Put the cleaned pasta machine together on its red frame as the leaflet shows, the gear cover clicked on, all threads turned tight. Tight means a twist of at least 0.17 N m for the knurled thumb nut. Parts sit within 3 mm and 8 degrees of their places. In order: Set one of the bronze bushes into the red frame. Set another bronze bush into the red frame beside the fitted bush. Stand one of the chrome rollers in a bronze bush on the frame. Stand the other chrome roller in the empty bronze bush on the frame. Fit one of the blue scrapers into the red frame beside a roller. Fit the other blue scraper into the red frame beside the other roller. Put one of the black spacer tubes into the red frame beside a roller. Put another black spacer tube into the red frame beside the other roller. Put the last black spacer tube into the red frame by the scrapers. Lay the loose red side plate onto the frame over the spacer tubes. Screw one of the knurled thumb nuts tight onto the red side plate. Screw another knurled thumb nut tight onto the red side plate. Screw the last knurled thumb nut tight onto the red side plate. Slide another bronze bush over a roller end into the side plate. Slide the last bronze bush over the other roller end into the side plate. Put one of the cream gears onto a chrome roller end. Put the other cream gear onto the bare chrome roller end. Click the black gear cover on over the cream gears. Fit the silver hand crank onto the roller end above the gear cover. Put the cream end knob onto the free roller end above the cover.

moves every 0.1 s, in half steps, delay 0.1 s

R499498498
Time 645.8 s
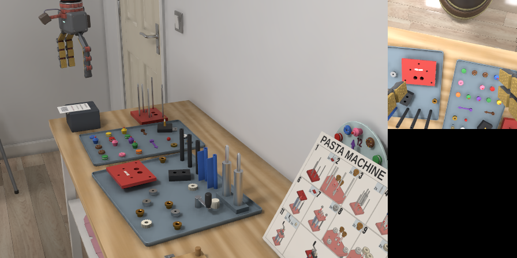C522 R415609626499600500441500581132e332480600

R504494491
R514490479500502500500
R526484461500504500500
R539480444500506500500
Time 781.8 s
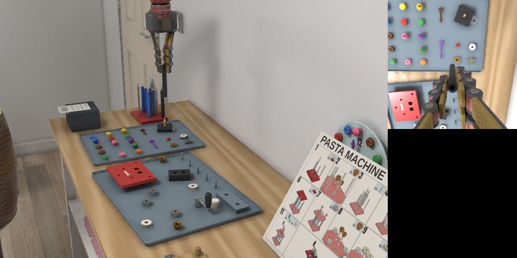C522 R472618682500600499590500543012e386504638

R453480598
R453482596
R453484596501502502500
R453486598
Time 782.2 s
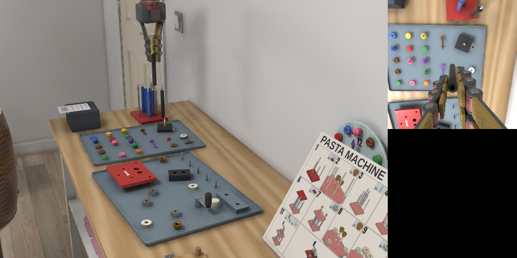C522 R462615704500600499590500543012e382505647

R453490598502500500500
R453492596
R454492592
R459496582
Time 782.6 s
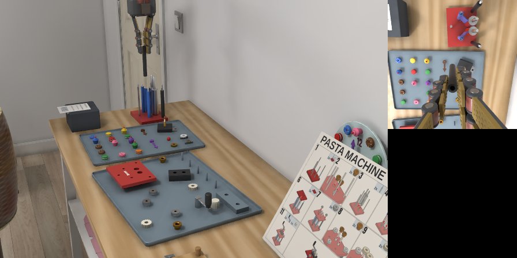C522 R452613726500600499591501543012e379509658

R464502569
R473508551
R484516533
R493532513
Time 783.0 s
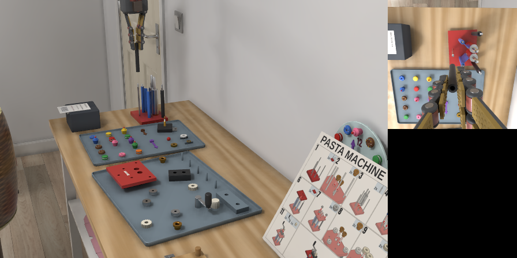C522 R445615740500600499591500542012e378513665

R498542500
R499536496
R499524496
R499510496
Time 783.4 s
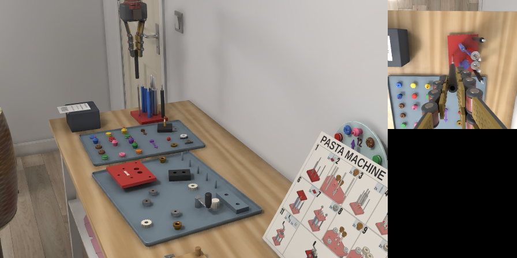C522 R445623741500600500591500542012e379516666

hold
hold
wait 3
R501496494
hold
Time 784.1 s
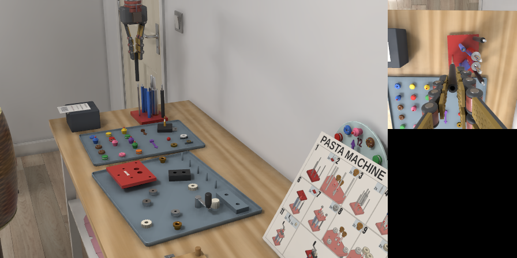C522 R445624741500600500591500543012e380517666

hold
hold
hold
R499500498
R499504498
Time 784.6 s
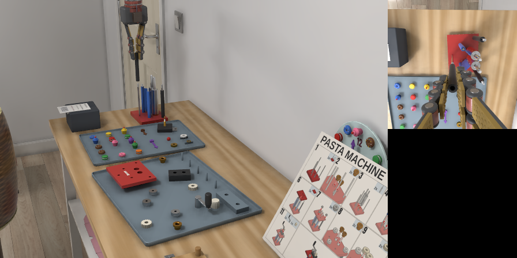C522 R445624741500600500591500543012e380517666

R499508498
R499506498
R499506498
R499504498
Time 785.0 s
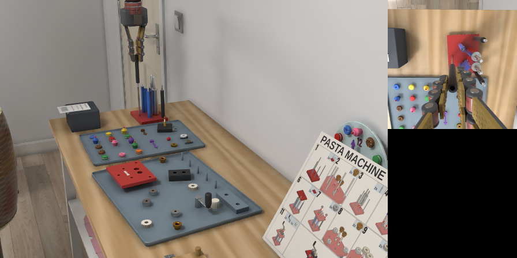C522 R445626741500600500591500543012e380518667

R499504496
R499504496
R499506496
R499506496
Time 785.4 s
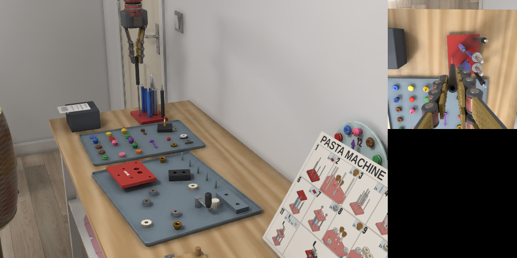C522 R445628741500600500591500543012e380518667

hold
hold
hold
R499508498
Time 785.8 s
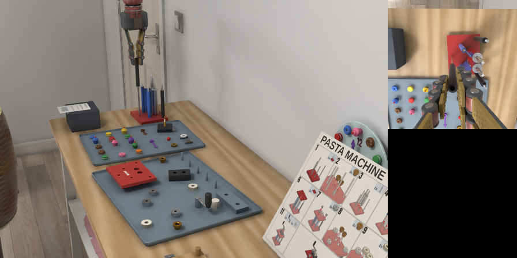C522 R445629741500600500591500543012e380518667

R499520498
R499534498
R501540496
R499550496
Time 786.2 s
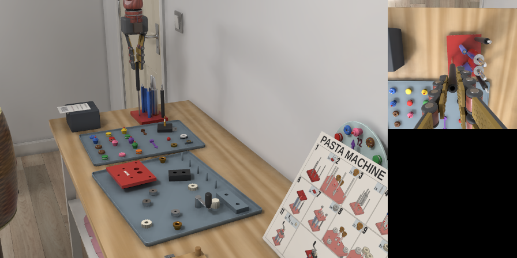C522 R445636741500600499591501543012e382522669

R499552496
R499554498
R499556498
R499552498
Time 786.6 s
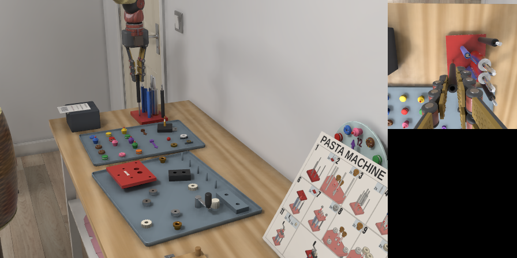C522 R445649741500600499591501543012e384528671

R499546496
R499536496
R499530496
R499520496
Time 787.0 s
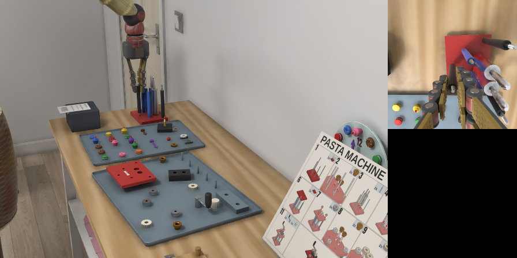C522 R445658741500600500590500543012e385532673

R499514496
hold
hold
R499500498500500500516
